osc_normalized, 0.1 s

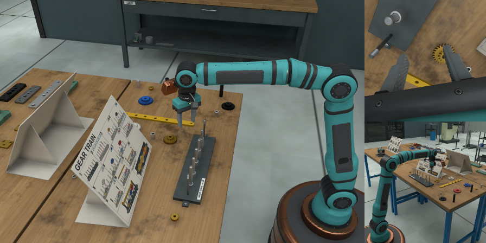R 741 218 989, 0 0 -100, 54 84 0, 55. Base. Camera 313 1238 1818, 32 -73 -60, -92 -40 0

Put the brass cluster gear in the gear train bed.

[0.096, -0.009, -0.091, -0.004, -0.007, 0.017, 0.00, 0.000, 0.000, 0.000]
